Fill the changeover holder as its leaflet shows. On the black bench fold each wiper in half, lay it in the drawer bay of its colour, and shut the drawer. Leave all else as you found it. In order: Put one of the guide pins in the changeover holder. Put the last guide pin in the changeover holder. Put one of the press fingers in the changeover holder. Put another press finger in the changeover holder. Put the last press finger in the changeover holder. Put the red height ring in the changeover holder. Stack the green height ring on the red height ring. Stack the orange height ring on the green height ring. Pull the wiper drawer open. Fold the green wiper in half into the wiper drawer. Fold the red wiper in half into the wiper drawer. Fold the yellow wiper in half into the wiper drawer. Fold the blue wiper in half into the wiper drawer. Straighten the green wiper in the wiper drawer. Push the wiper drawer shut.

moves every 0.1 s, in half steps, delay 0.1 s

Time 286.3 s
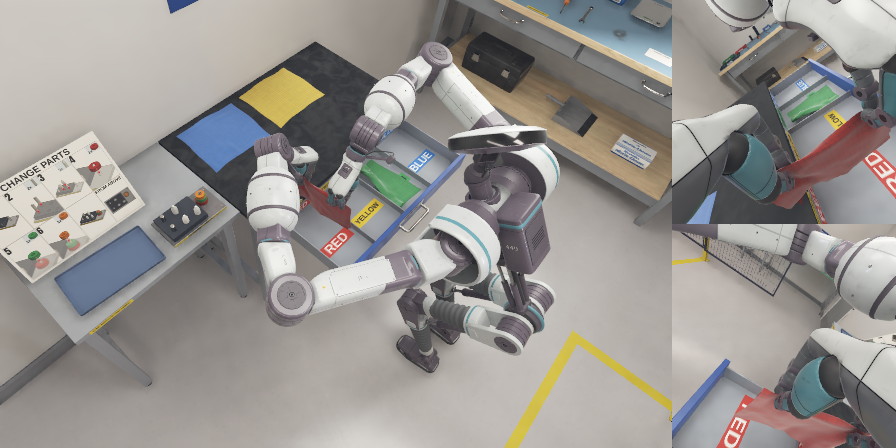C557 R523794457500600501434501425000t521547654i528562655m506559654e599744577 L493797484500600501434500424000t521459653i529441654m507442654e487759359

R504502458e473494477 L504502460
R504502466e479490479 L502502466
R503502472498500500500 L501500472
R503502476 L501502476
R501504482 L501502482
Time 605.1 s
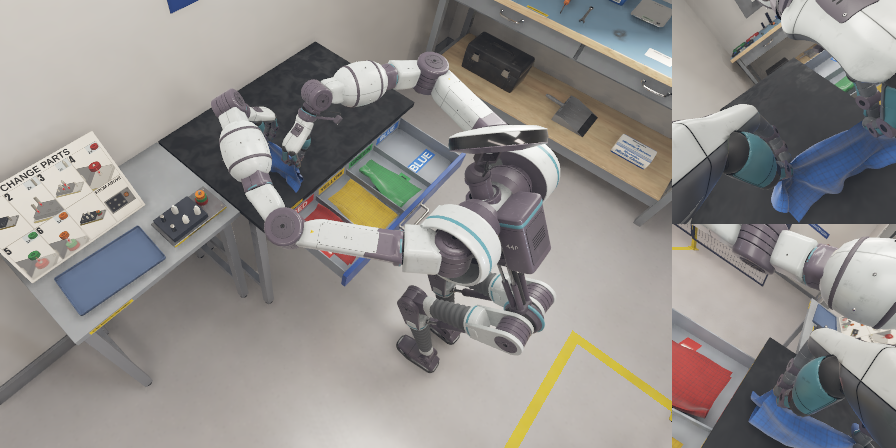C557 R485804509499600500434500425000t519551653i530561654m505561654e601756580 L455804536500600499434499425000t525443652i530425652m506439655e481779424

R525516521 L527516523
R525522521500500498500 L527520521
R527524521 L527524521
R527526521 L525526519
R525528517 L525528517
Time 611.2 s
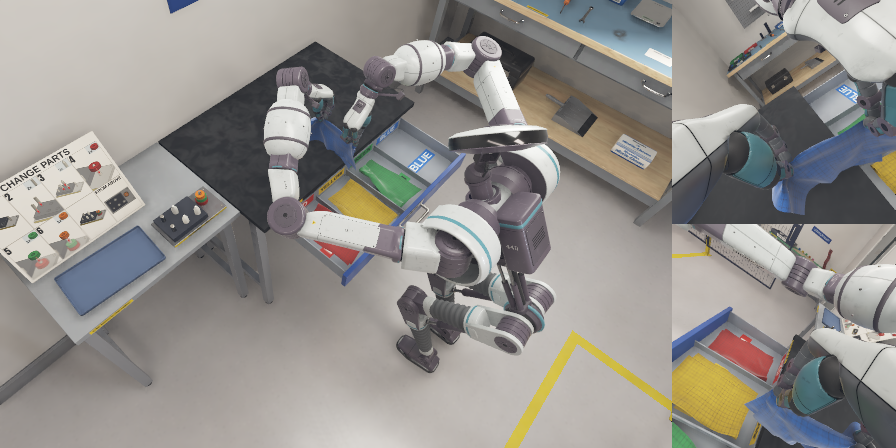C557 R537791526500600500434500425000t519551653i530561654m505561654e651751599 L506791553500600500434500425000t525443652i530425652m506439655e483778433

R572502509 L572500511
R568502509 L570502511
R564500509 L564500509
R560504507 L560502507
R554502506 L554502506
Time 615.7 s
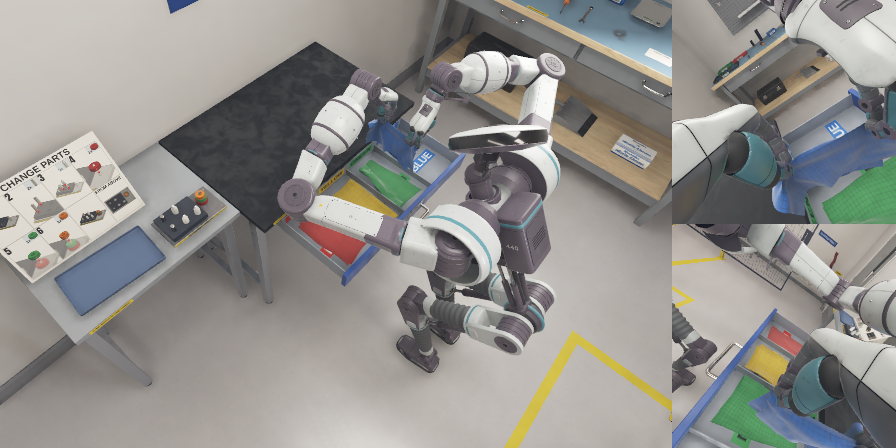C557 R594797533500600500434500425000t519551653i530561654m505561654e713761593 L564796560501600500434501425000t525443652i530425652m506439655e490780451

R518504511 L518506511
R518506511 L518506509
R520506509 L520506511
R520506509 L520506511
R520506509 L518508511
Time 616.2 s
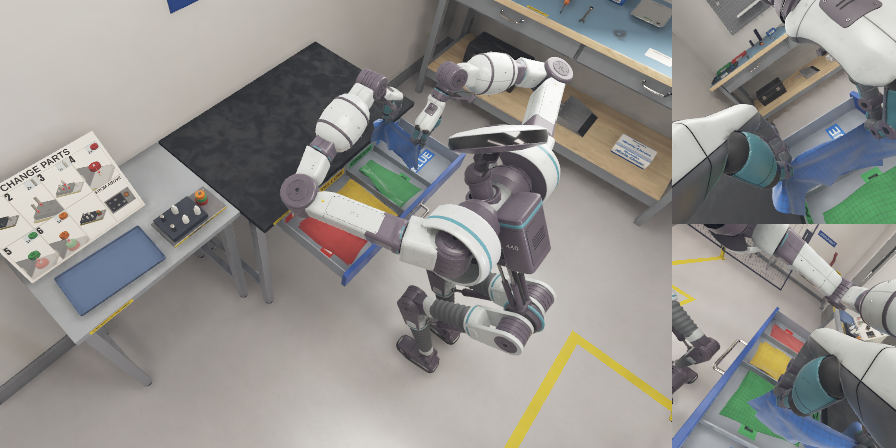C557 R599798536500600500434500425000t519551653i530561654m505561654e720762590 L569798562501600500434500425000t525443652i530425652m506439655e492780455

R520508511 L518510509
R518508511 L518508509
R518510509 L518508511
R516510509 L516510511
R516512511 L516512511
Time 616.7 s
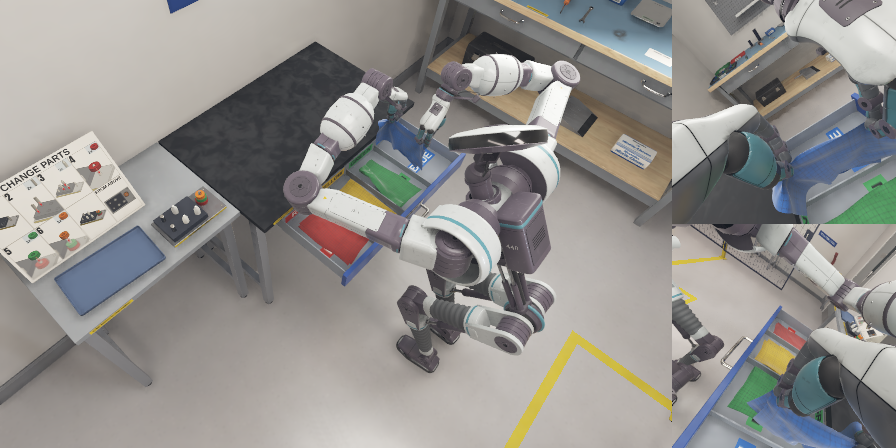C557 R604800538500600500434500425000t519552653i530561654m505561654e727764587 L573800565501600500434500425000t525443652i530425652m506439655e494781459

R516514511 L516514511
R518516511 L518516511
R518518511 L518520511
R516520511 L516522511
R514522509 L514522509
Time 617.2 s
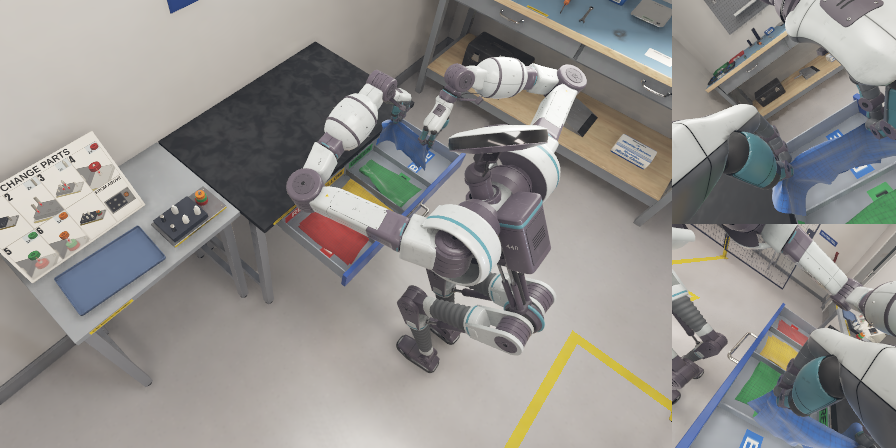C557 R609804541500600500434500425000t519552653i530561654m505561654e733765584 L578804568501600500434500425000t525443652i530425652m506439655e496783462

R510522506 L510522506
R508522504 L508522506
R506524504 L506522504
R506526502 L504524504e500506498
R504526502 L504528502
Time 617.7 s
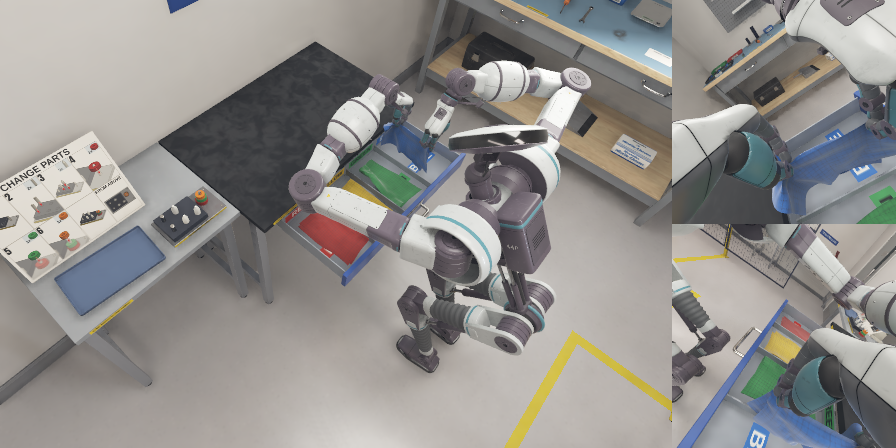C557 R611810543500600500434500425000t519552653i530561654m505561654e736766581 L580810570501600500434500425000t525443652i530425652m506439655e497786464

R502526502 L502528502
R502526504 L504528504
R504528504 L504526504
R506530504 L504528504500498502500
R506530504 L504530504
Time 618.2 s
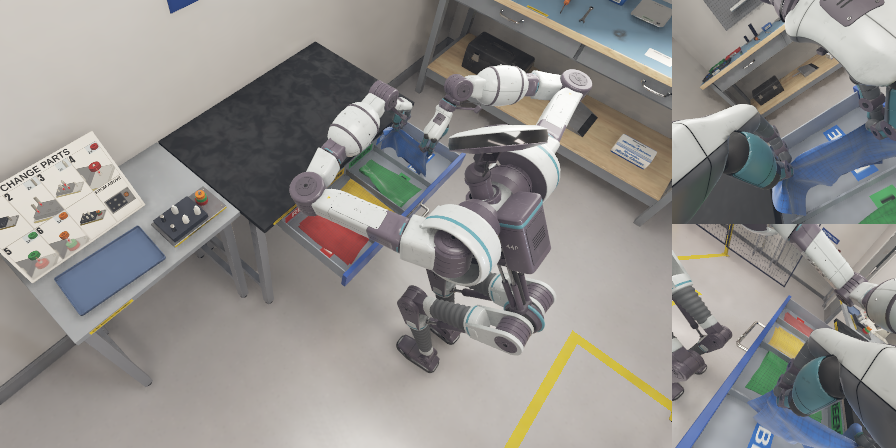C557 R612817544500600500434500425000t519552653i530561654m505561654e738767580 L581817571501600500434501425000t525443652i530425652m506439655e498789464

R504528504 L504530506500500500500
R506526506 L504526508
R508522508 L506522508
R510518508 L510518508
R512512511 L511514513
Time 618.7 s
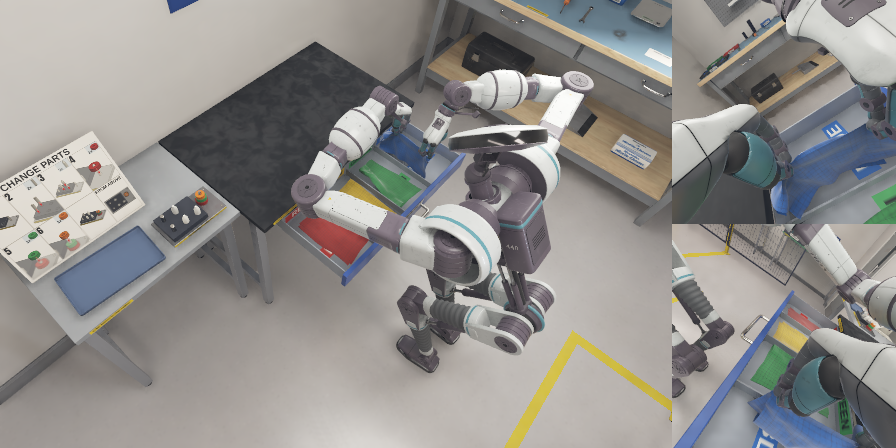C557 R613824545500600500434500425000t519552653i530561654m505561654e740768579 L583824572500600500435500424000t525443652i530425652m506439655e499793465

R515510515 L515510515
R519510517 L519510517
R521510517 L521510519
R521510519 L519510519e513498521
R519510519 L519510519e513496521
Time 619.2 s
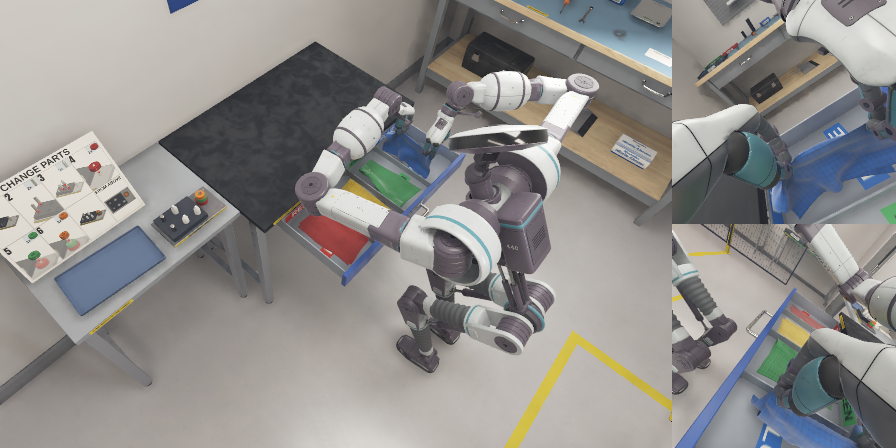C557 R618827549500600500434499425000t519552653i530561654m505561654e744767575 L587827576500600500435500424000t525443652i530425652m506439655e503795469

R519514517 L521512517
R521516517 L521516517
R521518517e521504483 L521520517e510506510
R521520515 L521522517e515510517
R521520515 L519520515
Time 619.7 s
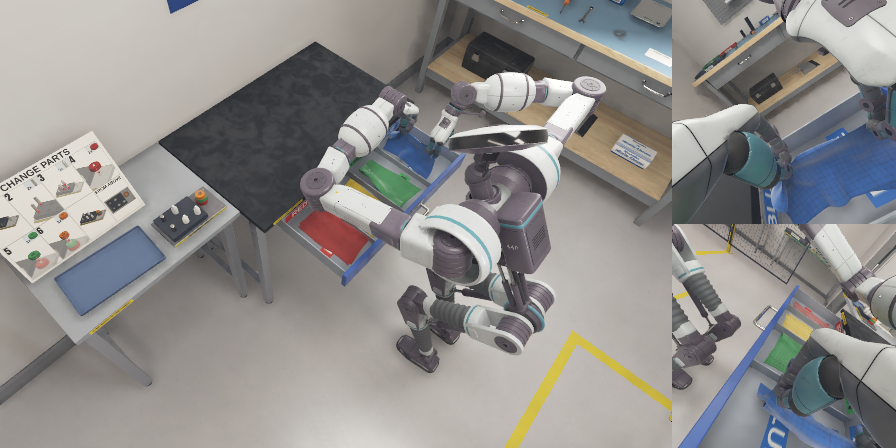C557 R623831554500600500434499425000t519552653i530561654m505561654e749767571 L592831581500600500435500424000t525443652i530425652m506439655e506795474

R519522513 L519520515
R517520513 L517518513
R516520511 L516520511
R514518509 L514520509
R514518507 L514520509
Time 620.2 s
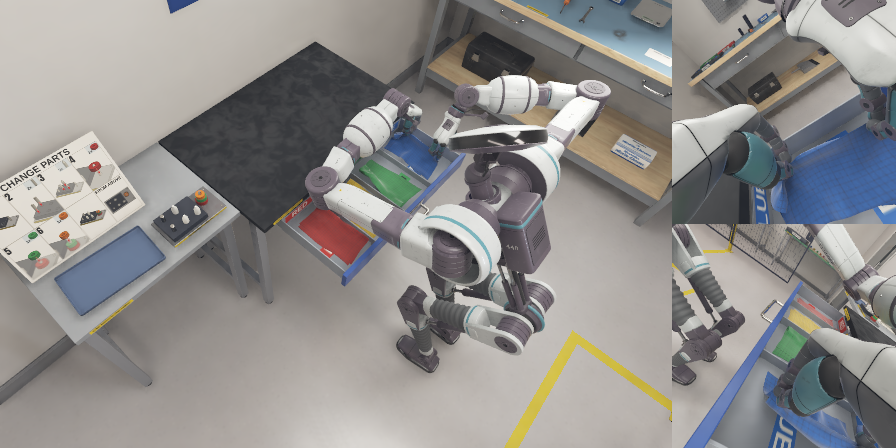C557 R628837557500600500434499425000t519552653i530561654m505561654e753767568 L597836584500600500435500424000t525443652i530425652m506439655e510798478

R512518507 L512518507
R512518507 L510516506
R510516504 L508514504
R508514502 L508514504
R508512502 L508512502
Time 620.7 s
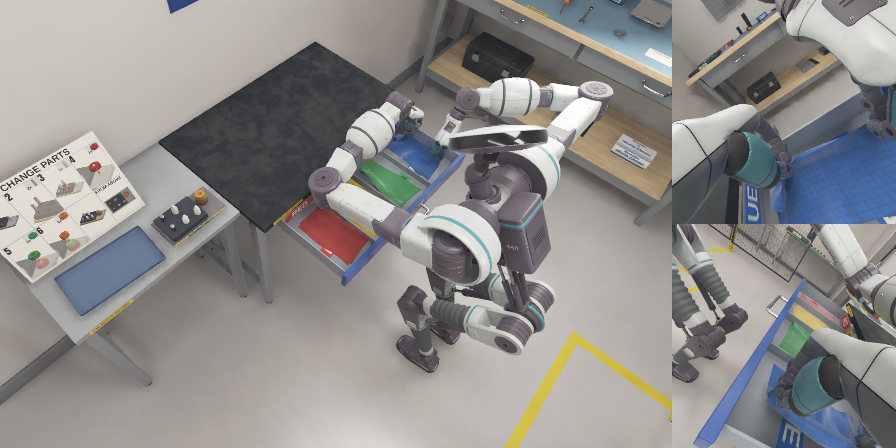C557 R631841559500600500434499425000t519552653i530561654m505561654e754767566 L600841586500600500435500424000t525443652i530425652m506439655e513801479

R508510502 L508510502
R506508502 L506510502
R506508500 L506510502
R504510500 L504510500
R504508500 L504508500
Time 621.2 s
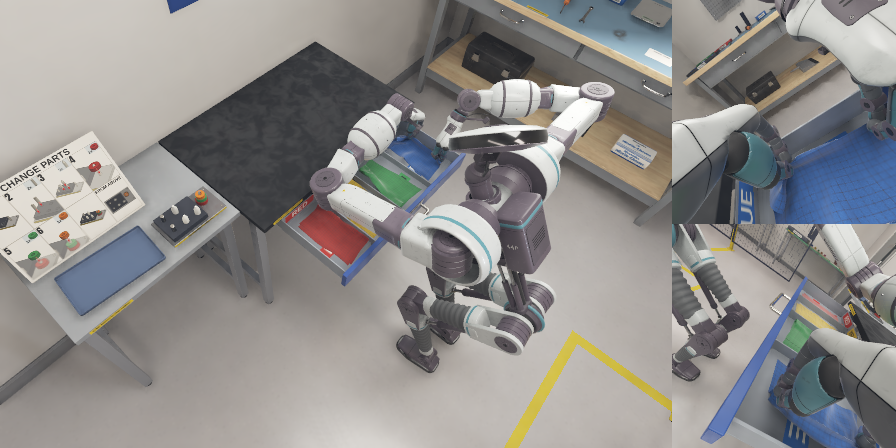C557 R633844559500600500434500425000t519552653i530561654m505561654e755767565 L602844586500600500434500424000t525443652i530425652m506439655e514803480

R504508500 L504508500
R504506500 L504506500
R504506500 L504506500
R504506498 L502504500
R502504498
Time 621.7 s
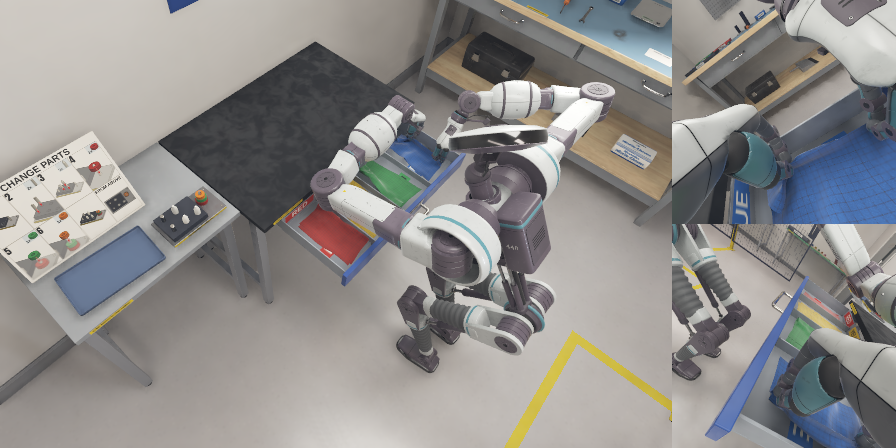C557 R634846559500600500434500425000t519552653i530561654m505561654e756767565 L603846586500600500434500424000t525443652i530425652m506439655e515804480

L500500500
hold
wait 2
R500494500 L498496500
R498486498 L498490498
R496482498 L496486498
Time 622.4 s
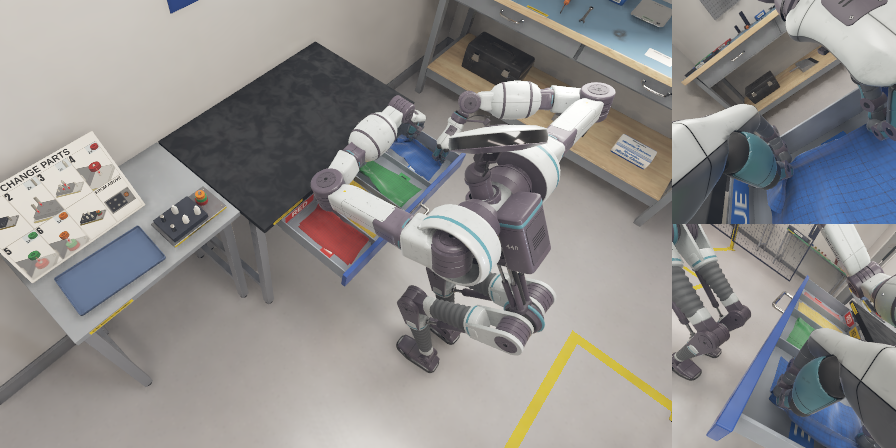C557 R634846559500600500434500425000t519552653i530561654m505561654e756767565 L603846586500600500434500424000t525443652i530425652m506439655e515804480

R496482498 L496486496
R496480498 L494484496
R494478496 L494484496e492484498
R494476496 L494482496
R492474496 L492480496
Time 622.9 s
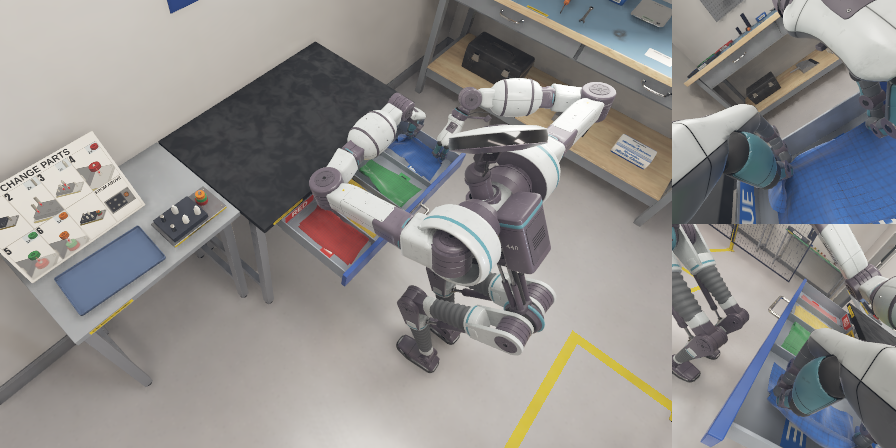C557 R633840558500600500434500425000t519552653i530561654m505561654e756766565 L602842585500600500435500424000t525443652i530425652m506439655e513802480

R490472494 L490478494
R488468493 L488474493
R486466491 L486472491
R484464491 L484472489
R482460491 L482472489
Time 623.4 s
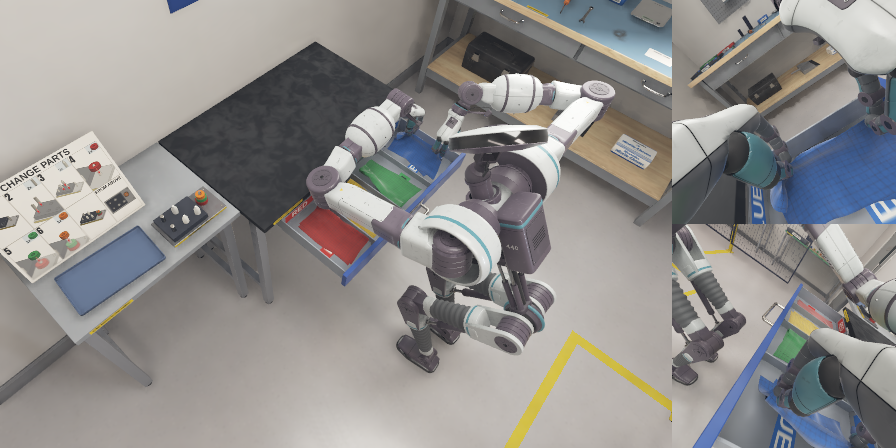C557 R630832557500600500434500425000t519552653i530561654m505561654e755766566 L599835583500600500435500424000t525443652i530425652m506439655e511798478

R480456491 L480468489
R477454487 L477464487
R473452485 L473464483
R469452485 L471464483e479476481
R467454483 L471466483
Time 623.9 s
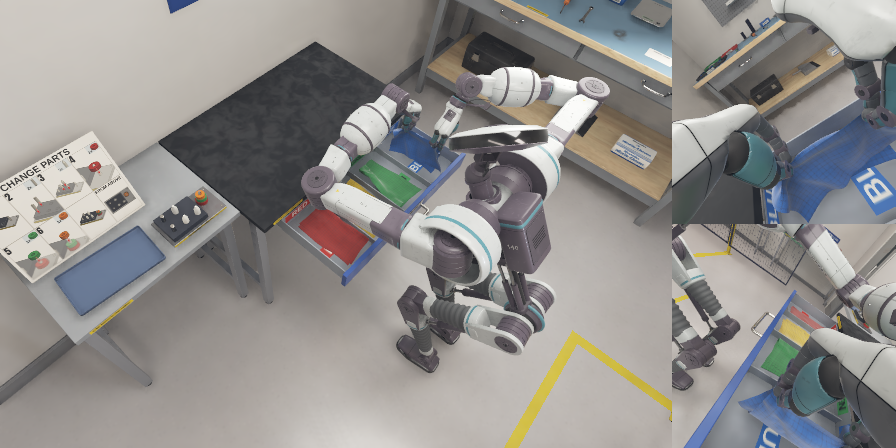C557 R624820554500600500434500425000t519552653i530561654m505561654e750766570 L593826580500600500435500424000t525443652i530425652m506439655e507795475

R469456483 L469468485
R471460485500500500500 L471472483
R474466489 L475474485
R476472489 L478478489
R478476491 L480482491
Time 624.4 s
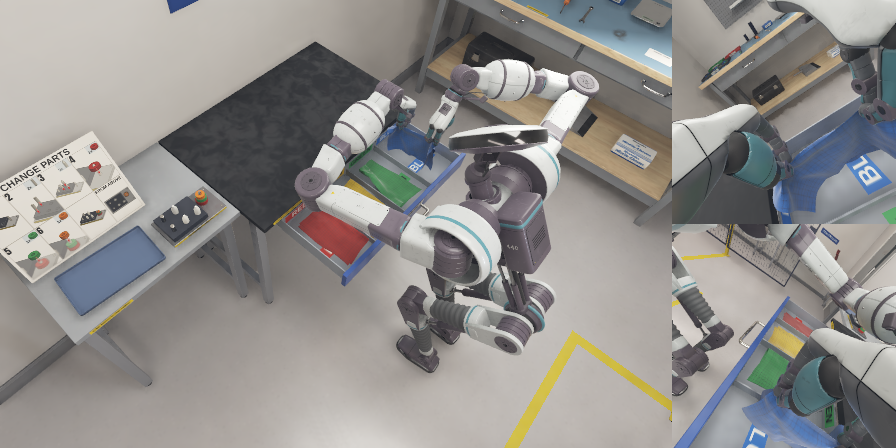C557 R616810550500600500434500425000t519552653i530561654m505561654e742766577 L586818576500600500435500424000t525443652i530425652m506439655e502790469

R480478491 L482484491
R484480493 L482486491
R486484491 L484488491
R486486493 L486490493
R488488495 L490492496
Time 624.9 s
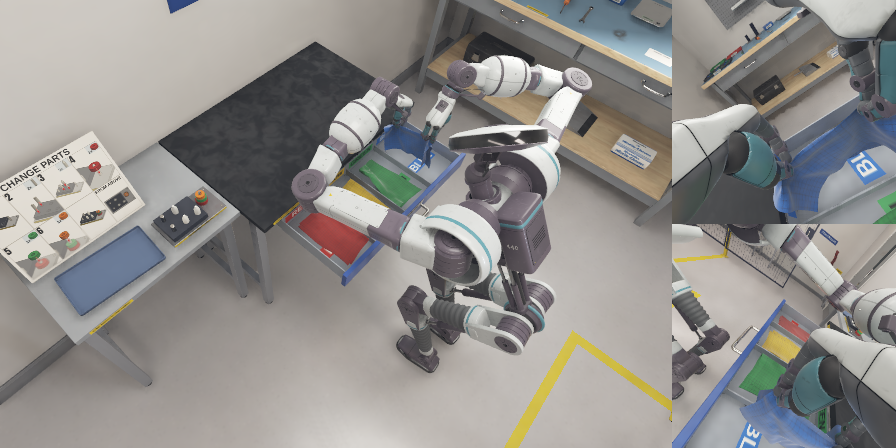C557 R611804548500600500434500425000t519552653i530561654m505561654e737766581 L581815573500600500435500424000t525443652i530425652m506439655e499788466

R490490496 L490492496
R490492496 L490494496
R490492496e492492506 L490494496e498498498
R492494498 L492496498e494492494
hold
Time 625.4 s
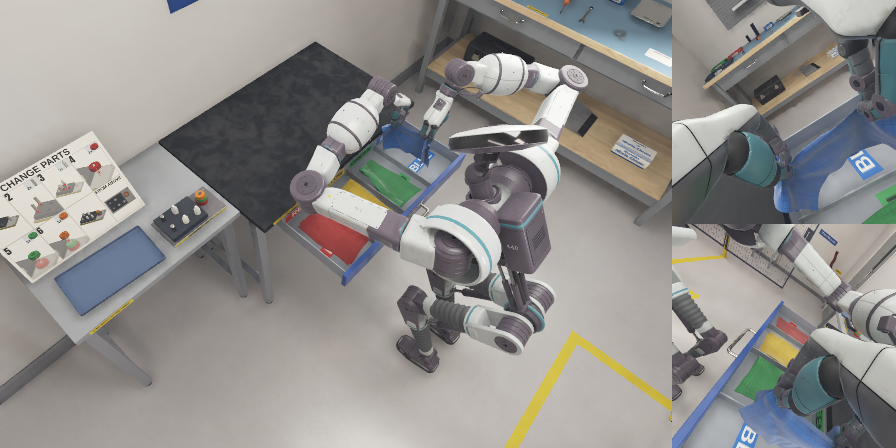C557 R608802547500600500434500425000t519552653i530561654m505561654e733765583 L579813572500600500435500424000t525443652i530425652m506439655e498788465

hold
R500500500
L500500500
hold
hold
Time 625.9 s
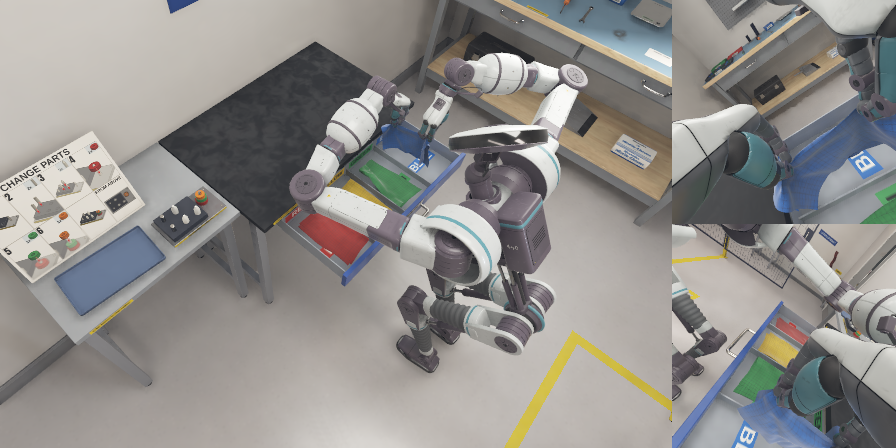C557 R608802546500600500434500425000t519552653i530561654m505561654e732764584 L579813572500600500435500424000t525443652i530425652m506439655e498787464

hold
hold
hold
hold
hold
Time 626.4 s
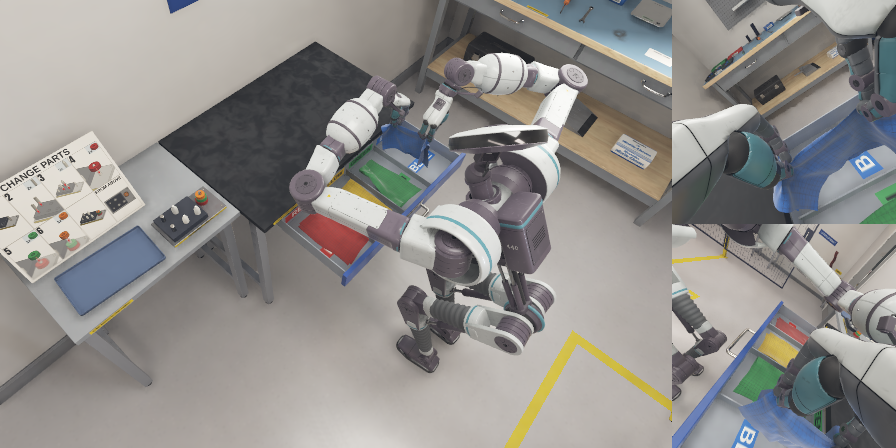C557 R608802546500600500434500425000t519552653i530561654m505561654e732764584 L579813572500600500435500424000t525443652i530425652m506439655e498787464

hold
hold
hold
hold
hold
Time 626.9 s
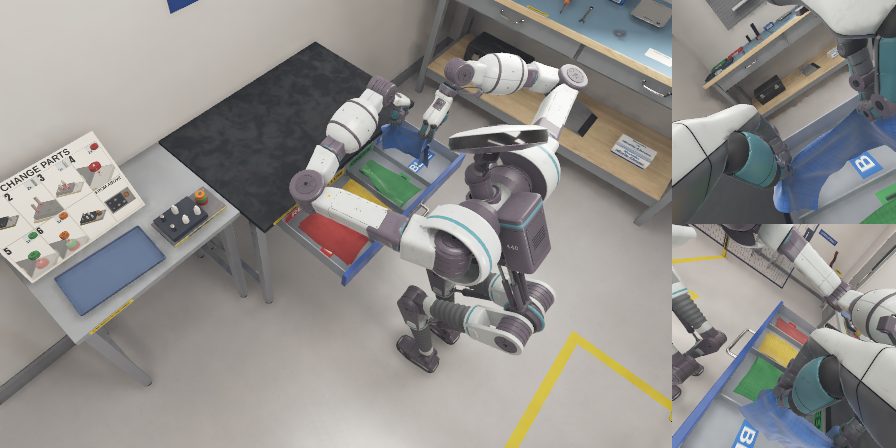C557 R608802546500600500434500425000t519552653i530561654m505561654e732764584 L579813572500600500435500424000t525443652i530425652m506439655e498787464

hold
hold
hold
hold
hold
